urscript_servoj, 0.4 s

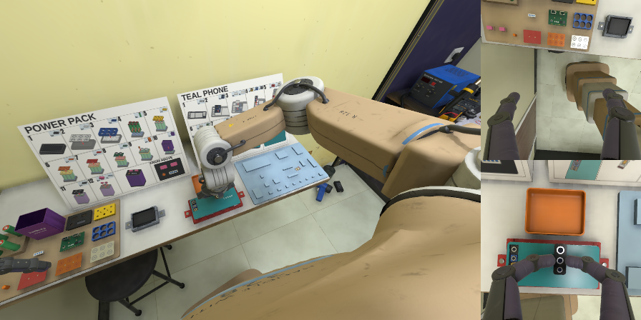R joints 78 12 -105 93 -73 -33 -91, 416 -137 43, 34 -5 -94, -14 -99 0, 13, tips 0 -16 130, 0 14 131. L joints 132 43 -129 125 -67 19 -105, 329 309 235, 0 0 -100, 0 -100 0, 126, tips 0 75 146, 0 -74 147. Torso joints 553. Base. Head -30 50. Camera 85 -38 618, 55 -33 -77, -51 -86 0
servoj([1.3635, 0.2088, -1.8304, 1.6265, -1.2720, -0.5806, -1.5929]) # right
rq_move(228) # right
set_thumb([0.000, -0.016, 0.130]) # right
set_index([0.000, 0.014, 0.131]) # right
servoj([2.2992, 0.7584, -2.2433, 2.1732, -1.1737, 0.3322, -1.8330]) # left
rq_move(0) # left
set_thumb([0.000, 0.075, 0.146]) # left
set_index([0.000, -0.074, 0.147]) # left
set_torso([0.553])
set_base([0.000, 0.000, 0.0000])
set_head([-0.5315, 0.8683])

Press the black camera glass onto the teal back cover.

servoj([1.3259, -0.0612, -1.8305, 1.3217, -1.2551, -0.5419, -1.6224]) # right
rq_move(255) # right
set_thumb([0.000, -0.014, 0.129]) # right
set_index([0.000, 0.011, 0.129]) # right
servoj([2.2988, 0.7568, -2.2422, 2.1730, -1.1730, 0.3332, -1.8312]) # left
set_base([0.000, 0.000, -0.0002])
